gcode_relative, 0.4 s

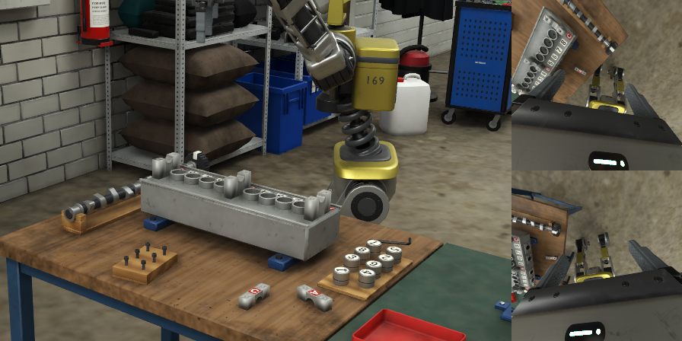R 385 -121 407, 0 0 -100, 0 -100 0, 110. L 361 181 407, 0 0 -100, 0 -100 0, 110. Base. Camera 73 2206 738, 7 -95 -31, -100 -9 4

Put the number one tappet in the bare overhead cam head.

T1 G91 G1 X-0.1 Y0.8 Z-0.1
M100 (base) 19.3 2.8 12.3
